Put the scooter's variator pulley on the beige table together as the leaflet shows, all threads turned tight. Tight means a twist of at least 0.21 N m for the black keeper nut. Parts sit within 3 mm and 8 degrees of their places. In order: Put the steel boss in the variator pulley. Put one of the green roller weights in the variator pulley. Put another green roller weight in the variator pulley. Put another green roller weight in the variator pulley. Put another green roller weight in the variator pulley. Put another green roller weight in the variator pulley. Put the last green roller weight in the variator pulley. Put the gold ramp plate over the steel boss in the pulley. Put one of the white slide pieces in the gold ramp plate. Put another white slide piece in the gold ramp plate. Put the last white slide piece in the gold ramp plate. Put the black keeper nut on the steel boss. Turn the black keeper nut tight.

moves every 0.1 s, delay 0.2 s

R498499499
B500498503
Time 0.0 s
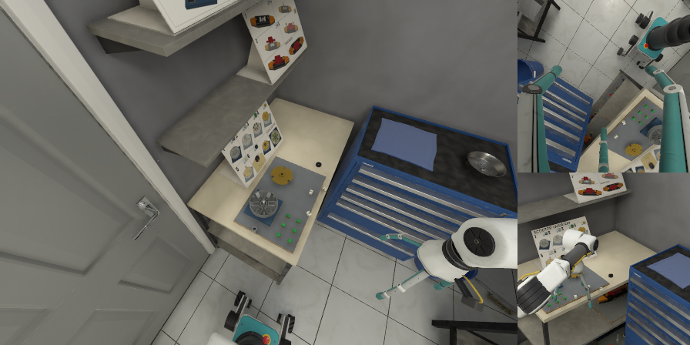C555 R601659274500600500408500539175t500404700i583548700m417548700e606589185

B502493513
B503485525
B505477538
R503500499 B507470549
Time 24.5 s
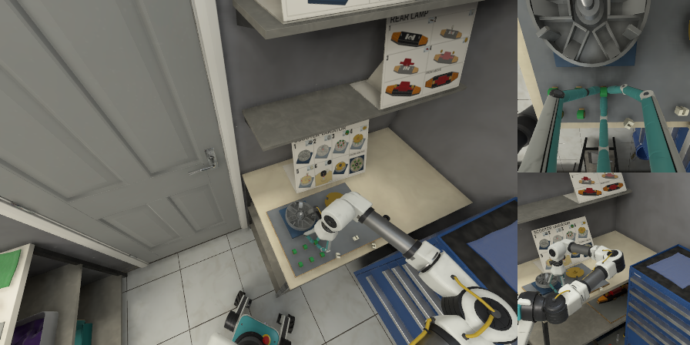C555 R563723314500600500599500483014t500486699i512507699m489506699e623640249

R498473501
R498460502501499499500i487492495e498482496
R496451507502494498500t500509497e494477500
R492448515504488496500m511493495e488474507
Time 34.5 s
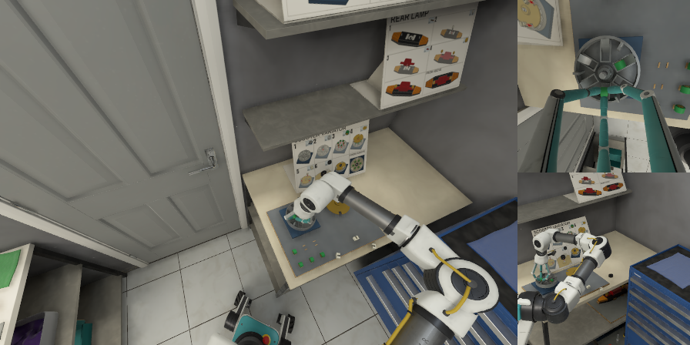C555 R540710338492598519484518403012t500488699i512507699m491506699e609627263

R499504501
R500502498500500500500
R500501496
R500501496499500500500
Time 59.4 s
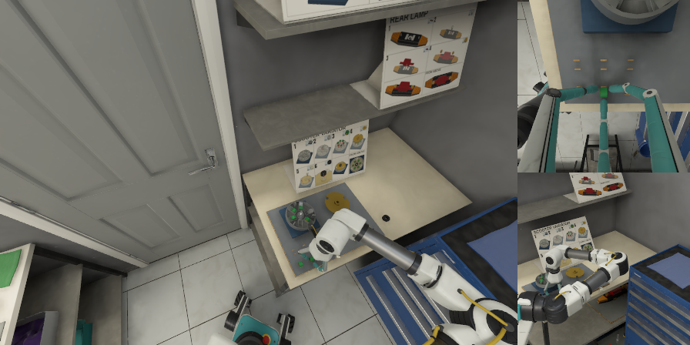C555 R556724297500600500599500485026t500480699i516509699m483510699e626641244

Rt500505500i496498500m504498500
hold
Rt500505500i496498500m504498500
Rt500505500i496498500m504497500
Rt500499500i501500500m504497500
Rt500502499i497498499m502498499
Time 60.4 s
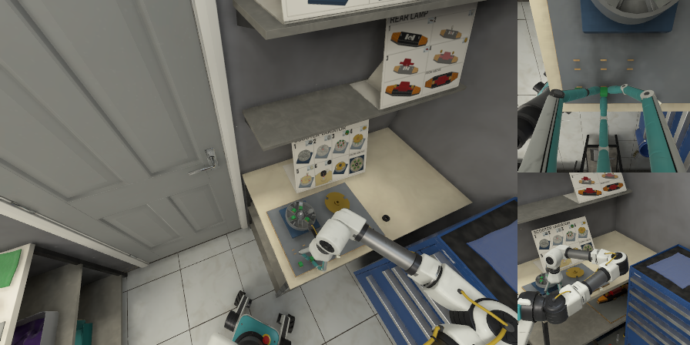C555 R556724297500600500599500485013t500487699i512508699m489506699e626641244

R499492499
R499483500
R498468501m511494496e500485494
R498456503500501500500e499481494
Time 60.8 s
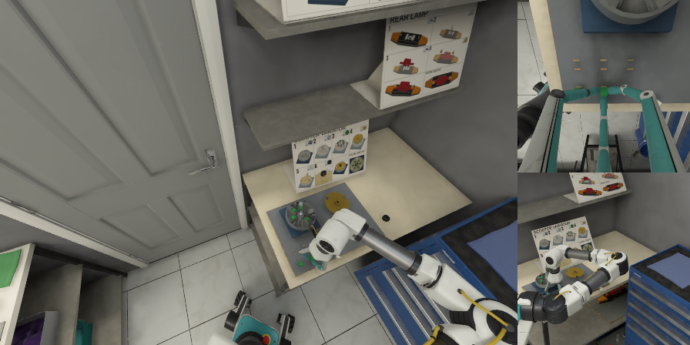C555 R556723296500600500599500485012t500488699i511508699m490505698e626641244

R496449512500505502500e496477497
R494448522500510504500
R491459538500516507500
R488473550500521509500
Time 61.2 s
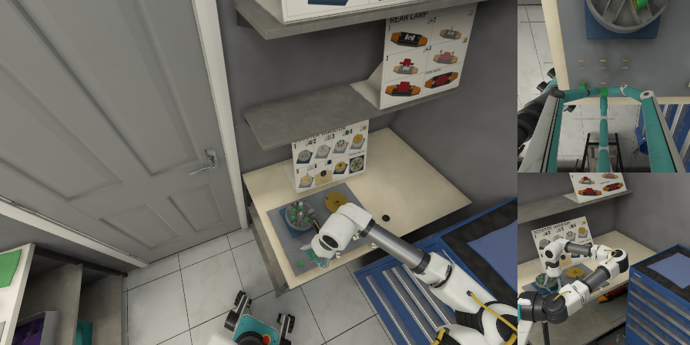C555 R556710299499600500598501482012t500488699i511508699m490506699e625634244

R486487558499525510500i488490495
R485495563499527510500
R486504560499525510500
R487512554499523509500
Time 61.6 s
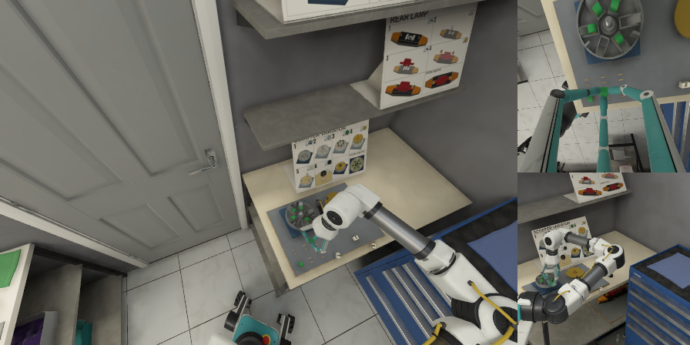C555 R552701314490599500591509461012t500488699i511508699m490506699e620633251

R490520540499517507500e491514518
R493524525500511505500
R496520512
hold
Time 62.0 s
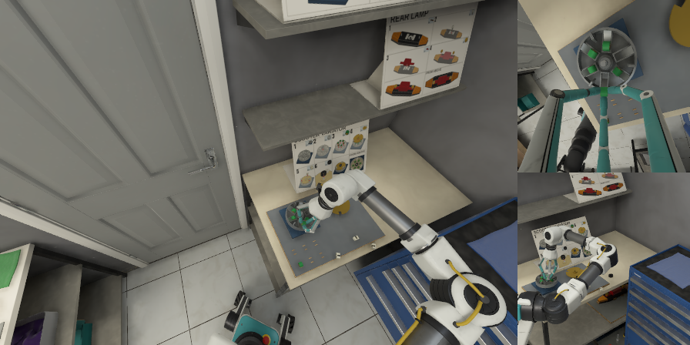C555 R548706330481598501578516440012t500488699i511507699m491505699e616637259

hold
hold
hold
R498501499
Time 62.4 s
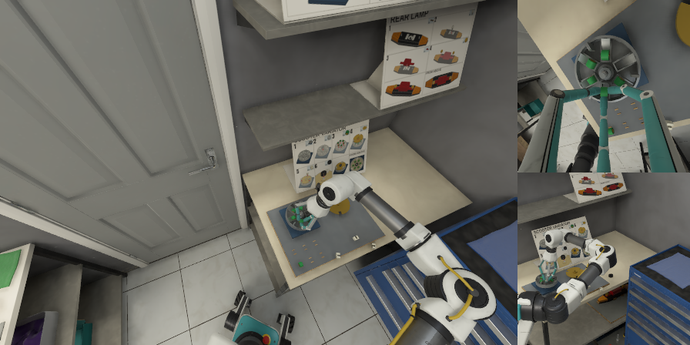C555 R547710332479598503576518438012t500488699i511507699m491505699e616639259

R498504500i487490494m511495496
R498504500
R498504500499500500500
R500502499
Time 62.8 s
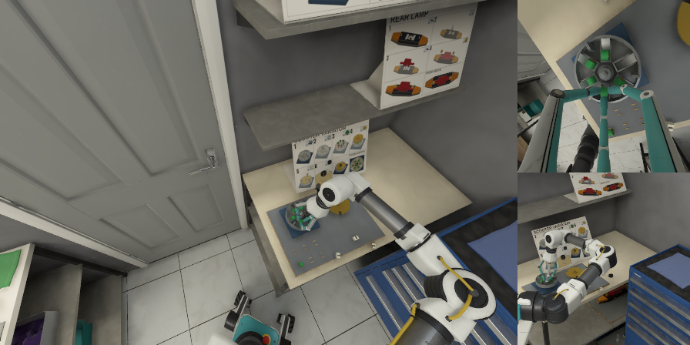C555 R547711332479598503576518438012t500488699i511507699m491506699e616639259

R502501499
R502501499500500499500
R501501499500500497500
R496502500499500492500
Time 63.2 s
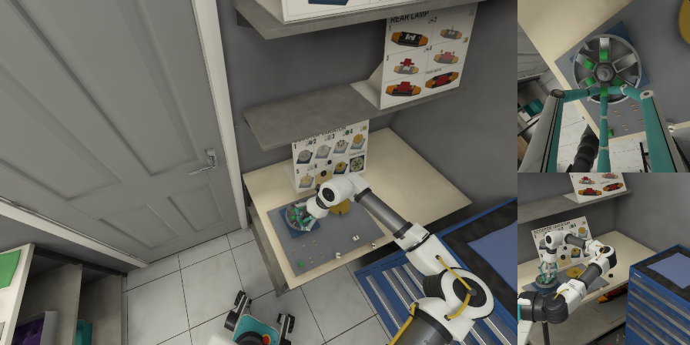C555 R548712332479598502576518438012t500488699i511507699m491506699e616640259

R493502500498500487500
R491501501498500484500
R491501500498500484500
R493499500499500488500
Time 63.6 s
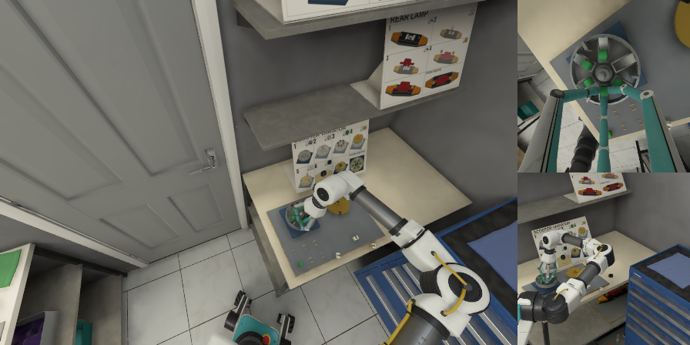C555 R547713332490599500578508438012t500487699i512507699m491506699e612637264

R496499500499500493500
hold
Rm509494496
hold
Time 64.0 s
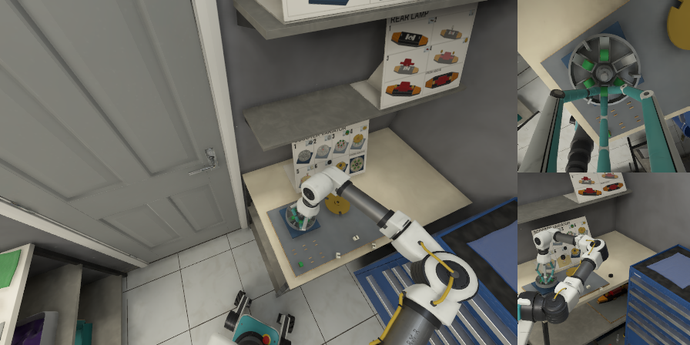C555 R547713332500600499578499438012t500488699i512507699m491506699e607633268

hold
Rt500505498i493495497m505497498
Rt500501500i500500501m501500500
Rt500499500i501500500m499501500
Rt500498500i501500500m499501500
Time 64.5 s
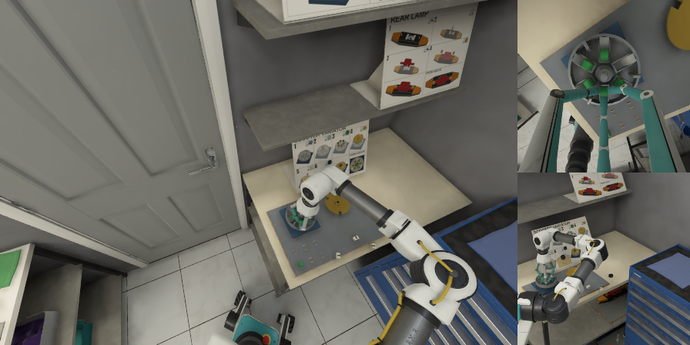C555 R547713332500600499578499438013t500487699i512508699m490506699e607633268

R499499499t500498500i501500499m498501500
Rt500497500i502501500m498501500
Ri503501500m497501500
Rt500498500i502501500m497502500
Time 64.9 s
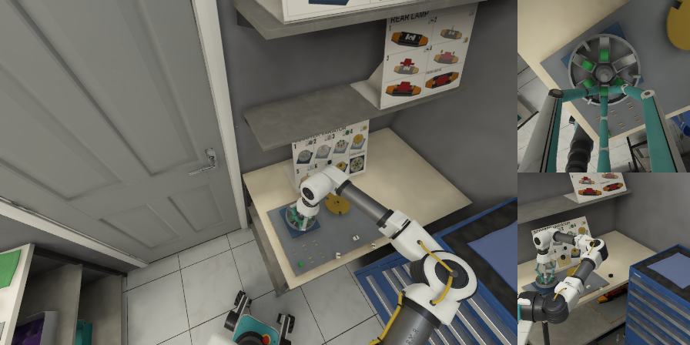C555 R547713332500600499578499438017t500484699i514508699m489507699e607633268

Rm497502500
Rm497502501
R498493499m497501501
R498483499m496501501
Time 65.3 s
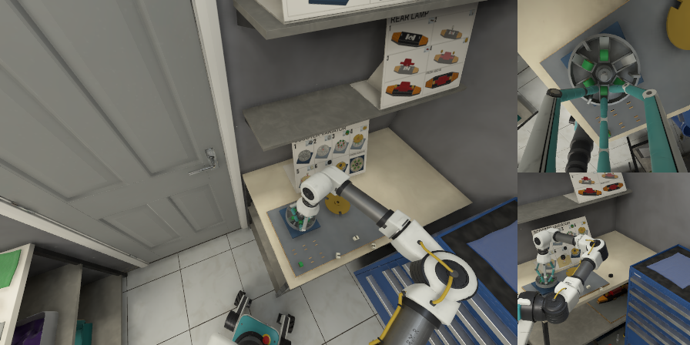C555 R547713332500600499578499438022t500482699i516510699m487508698e607633268

R498474491500497500500
R497471475500491500500t500499500m499500500
R496476456500484500500
R495484440500477500500e523492470
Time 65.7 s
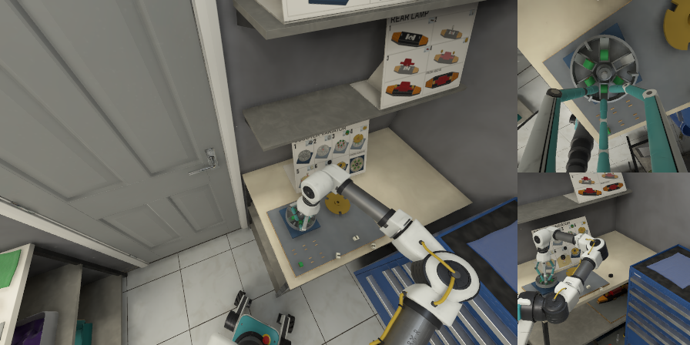C555 R547708331500600499579500439025t500482699i516510699m483509699e608631266

R495492431500474500500e526495466
R494497427500472500500
R494506429500473500500
R495519436499475500500
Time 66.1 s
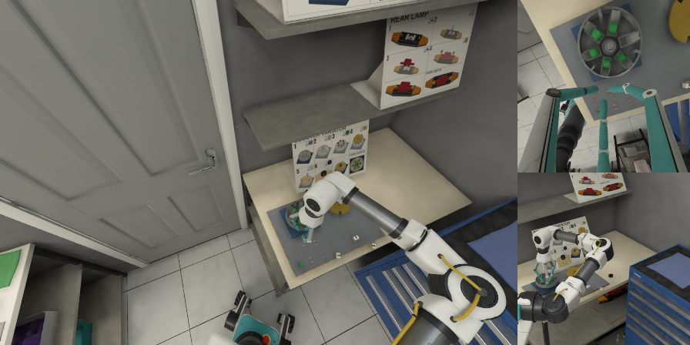C555 R546703313500600500591500459025t500481699i516510699m483509699e615628256

R496532450499481500500
R497540467499487500500
R497536482e506517498
R497523492
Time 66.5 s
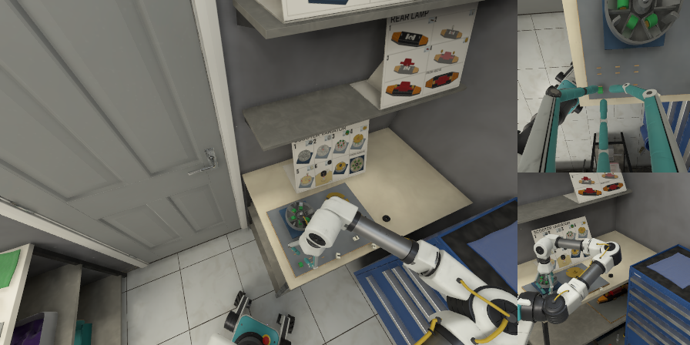C555 R544709294500600500599500483025t500481699i516510699m483509699e621632250

hold
hold
hold
hold
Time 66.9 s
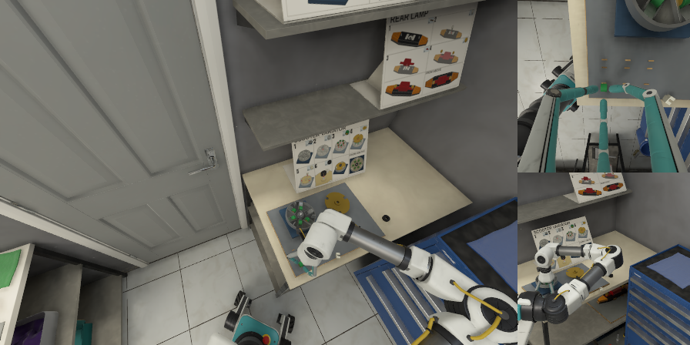C555 R544717292500600500599500487025t500481699i516510699m483509699e621635251

hold
R499505500500504500500
R499511500500507500500
R499516500500507500500
R499517500
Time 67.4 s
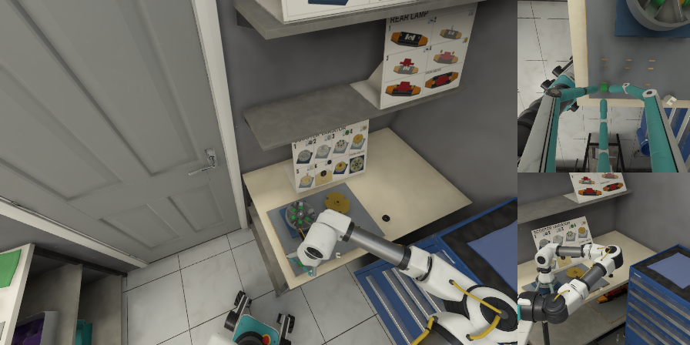C555 R544718292500600500599500485025t500481699i516510699m483509699e621636251

R499512499
hold
hold
hold
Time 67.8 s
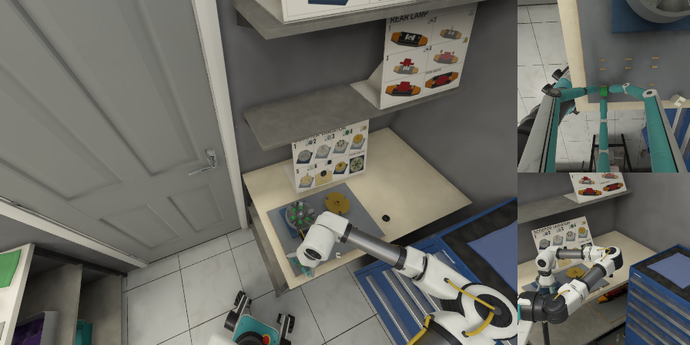C555 R544723292500600500598500481025t500481699i516510699m483509699e621638252

hold
Rt500504500i496497500m504498500
hold
Rt500504500i496497500m504498500
Rt500504500i496498500m504498500
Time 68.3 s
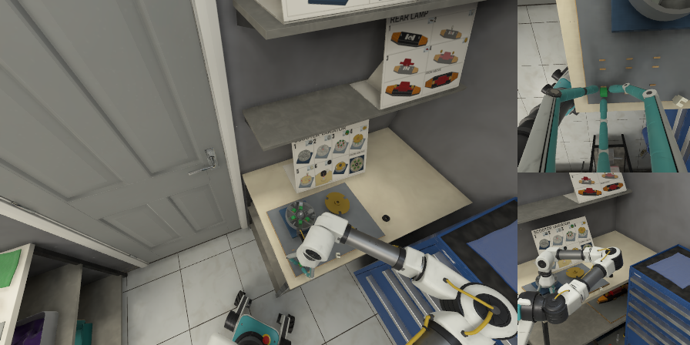C555 R544724292500600500598500481020t500484699i514508699m485508699e621638251

Rt500499500i499500500m504498500
Rt500501500i498499499m501500500
Rt500505498i493495497m505497498
Rt500510497i488492495m510495496
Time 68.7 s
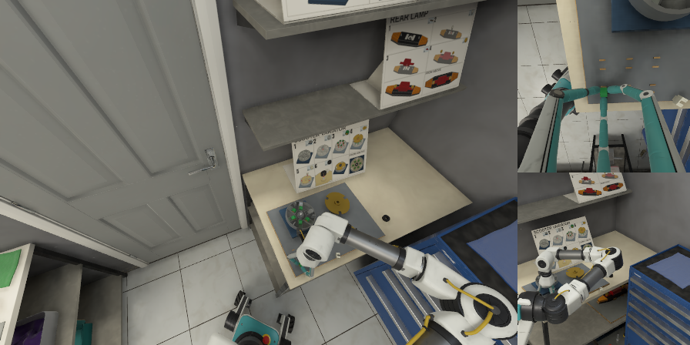C555 R544724292500600500598500481016t500484700i513508700m489506700e621638251

Rt500512496i486491494m513493494
Rm512493495
R499493500t500510497i487490495
R499482500
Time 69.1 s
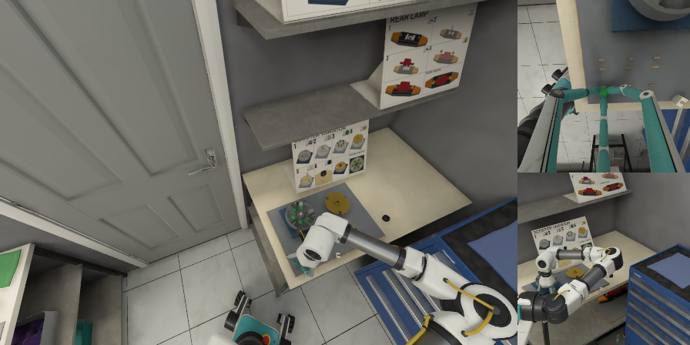C555 R544724292500600500598500481012t500487699i511507699m490506698e621638251

R499467502500498500500m511494496
R500452505501496500500
R502446514502487500500e500479490
R506449527503475500500e498484495
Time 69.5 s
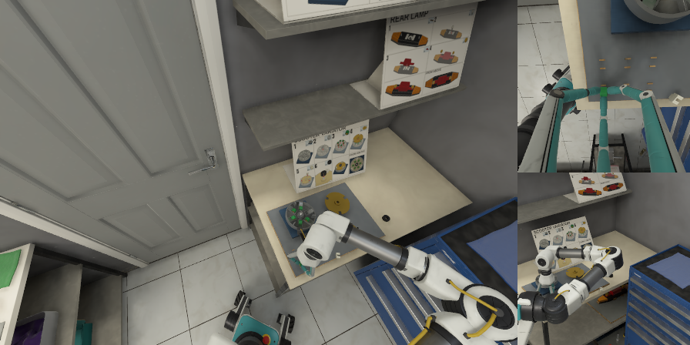C555 R544718292500600500598500481012t500487699i511507699m490505699e621635250

R510461543505461500500e497493501
R514477556506450500500i488489495e498507507
R516488565508442499500e499513509
R517495569509438498500e497516513
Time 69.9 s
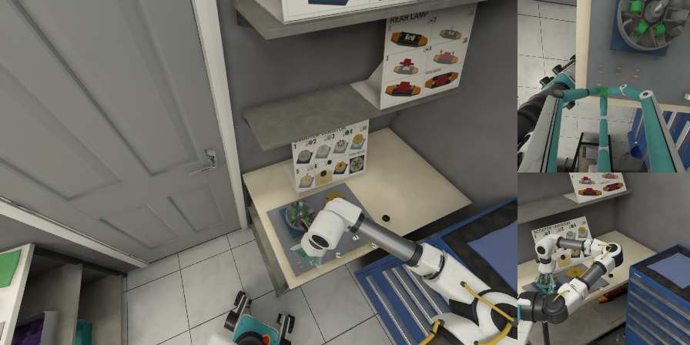C555 R546703301499600503600501509012t500487699i511507699m490505699e620631250

R518498570511436496500e496517514
R518500571511436495500e494516516
R517503567511440494500
R515509559511446494500
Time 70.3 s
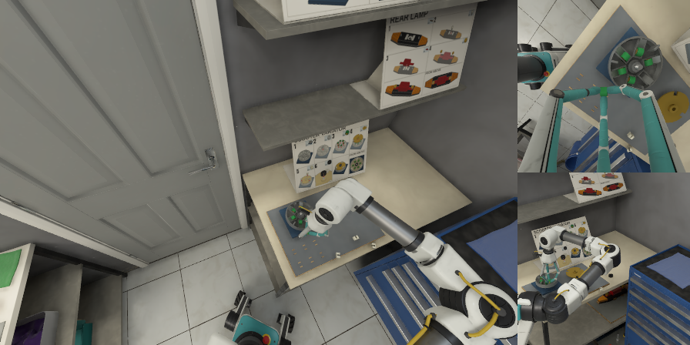C555 R552702323496599511573496568012t500487699i511506699m491505699e618636255

R511516546509458495500
R508523530507472496500
R504522516504484497500i487488494m510494496
R501515506
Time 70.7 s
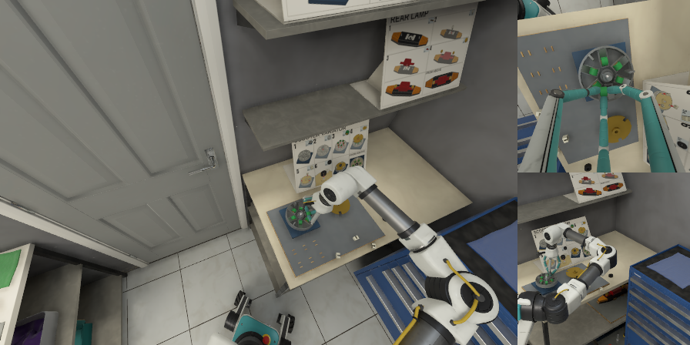C555 R557705342493598518525485596012t500487699i511506699m491505699e616641260

hold
hold
R498500499501500500500
hold
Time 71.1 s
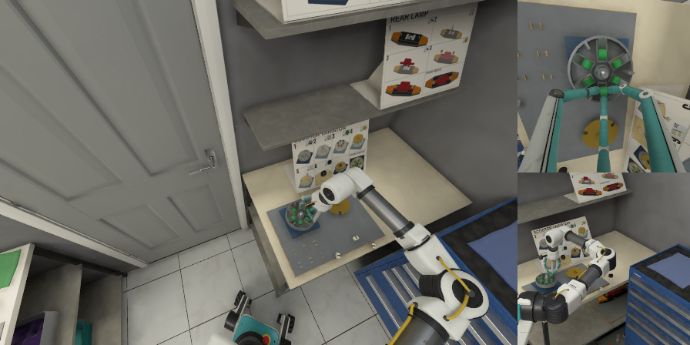C555 R558710345493598519516482597012t500486699i511506699m491505698e616643260

hold
hold
R499501500
R499503500m509494496
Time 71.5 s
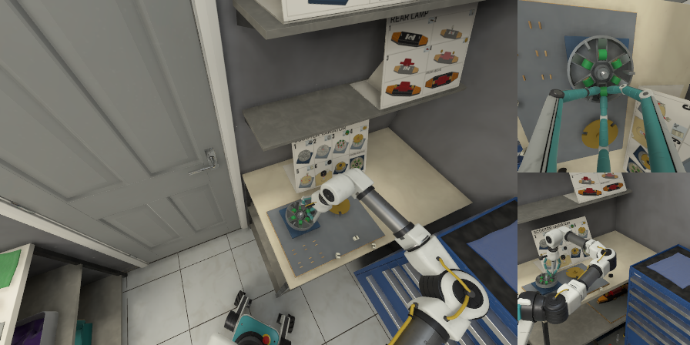C555 R557710345493598520516481597012t500486699i511506699m491505698e617643260

R499505500
R499504500
R500502498
R500501496
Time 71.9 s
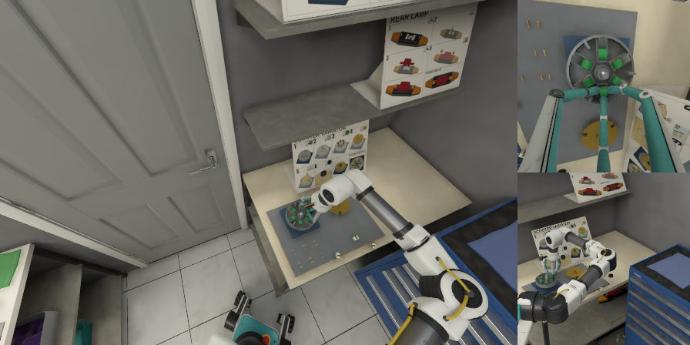C555 R558711345493598520516481597012t500486699i511506699m491505698e617644260

R500501496
R499501498498501499500m508495497
R498502502493501497500t500511496i488488494
R497502504488500495500
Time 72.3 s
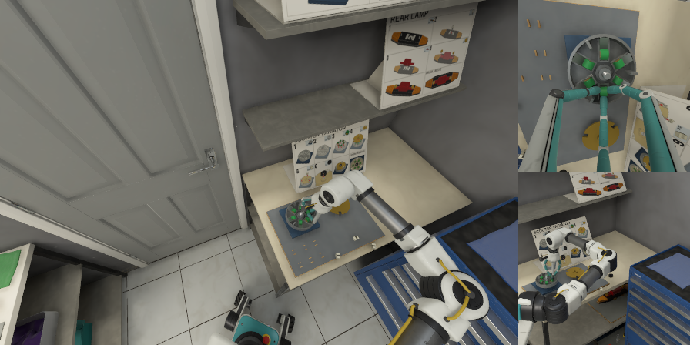C555 R558712344493598520516481597012t500487699i511506699m491505698e617644259

R495502506485500494500
R495501506485500494500
R496499504489500495500
hold
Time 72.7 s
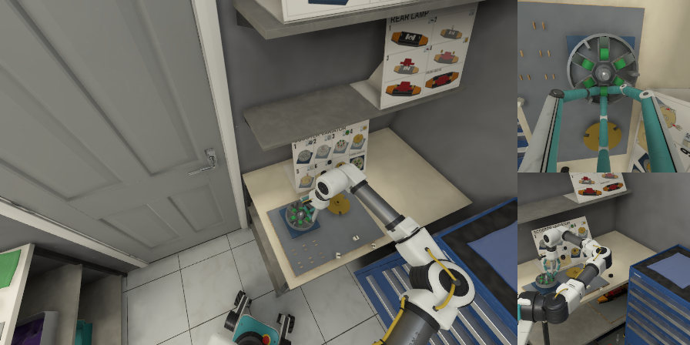C555 R558713345498600506516494599012t500487699i511507699m491505699e610643268

R499498500
hold
hold
hold
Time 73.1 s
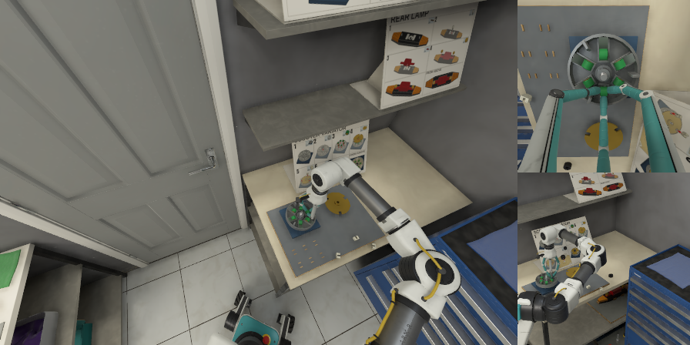C555 R558713345501600501515499599012t500487699i511506699m491505698e607642271

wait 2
Rt500505499i494494498m504498499
Rt500501500i500500501m500500501
Rt500499500i501500500m499500500
Rt500499499i501500499m499501499
